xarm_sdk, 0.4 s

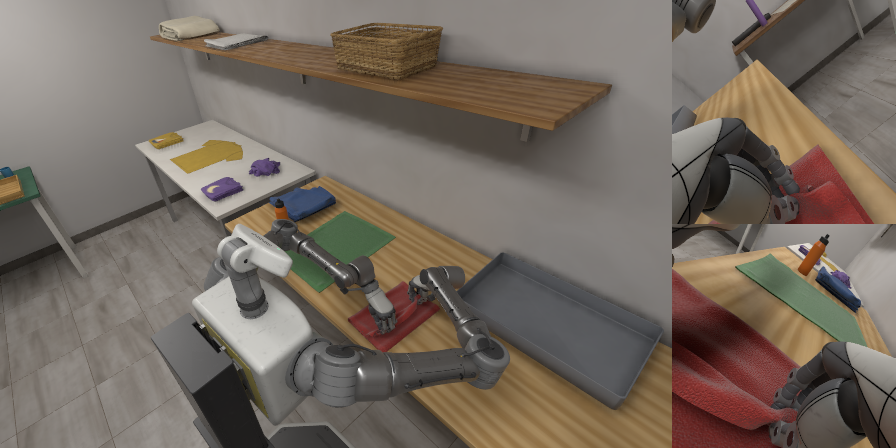R 654 -74 37, 0 5 -100, 13 99 5, 1, tips 18 47 131, 26 63 135, 6 65 135, -12 59 131. L 467 -48 38, -1 -6 -100, 13 99 -6, 0, tips 18 -47 132, 25 -63 135, 6 -62 135, -11 -58 132. Base. Camera -189 -608 1131, 54 61 -58, 70 -71 -9
right.set_servo_cartesian([653.7, -74.2, 37.0, 177.4, -0.3, 172.5])
right.set_gripper_position(9)
right.move_thumb(18.2, 47.1, 131.2)
right.move_index(26.4, 63.5, 134.9)
right.move_middle(6.2, 65.3, 135.2)
right.move_ring(-11.6, 59.4, 131.0)
left.set_servo_cartesian([466.5, -48.1, 38.3, -176.7, 0.0, 172.3])
left.set_gripper_position(0)
left.move_thumb(18.2, -47.3, 131.9)
left.move_index(25.1, -63.3, 135.3)
left.move_middle(6.2, -62.1, 134.8)
left.move_ring(-11.4, -58.2, 131.8)
base.move(0.0, 0.0, 0.0)

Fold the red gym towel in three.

right.set_servo_cartesian([653.3, -76.5, 40.4, 184.4, -0.3, 172.5])
right.set_gripper_position(0)
right.move_thumb(20.3, 69.4, 120.1)
right.move_index(22.8, 46.4, 127.8)
right.move_middle(5.8, 55.7, 131.0)
right.move_ring(-11.6, 60.0, 130.9)
left.set_servo_cartesian([465.8, -50.5, 40.0, -170.6, -0.1, 172.3])
left.move_thumb(20.2, -71.2, 119.9)
left.move_index(22.1, -44.7, 127.4)
left.move_middle(6.0, -53.5, 130.7)
left.move_ring(-11.4, -57.5, 131.6)
base.move(0.0, 0.1, 0.0)
